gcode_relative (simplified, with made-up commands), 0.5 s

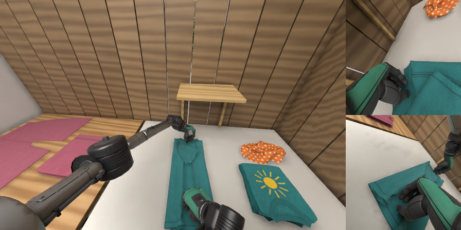R 307 -16 816, 0 1 -100, 85 52 1, 12, tips 16 33 124, 21 60 125, 4 60 125, -13 61 122, -28 63 109. L 671 1 815, 0 0 -100, -72 69 0, 12, tips 15 -34 124, 21 -60 125, 3 -61 125, -12 -61 122, -28 -63 110. Base. Camera 134 14 1344, 83 13 -54, 15 -99 -1

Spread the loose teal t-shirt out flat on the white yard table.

T1 G91 G1 X-1.3 Y4.1 Z-0.1 A0.0 B0.4 C-1.9 S11.8
T1 M100 (thumb) -0.5 1.0 0.2
T1 M100 (middle) -0.3 0.9 -0.1
T2 G91 G1 X-1.2 Y-7.0 Z-0.9 A-0.1 B-0.2 C-1.9 S14.9
T2 M100 (middle) 1.2 0.5 -0.6
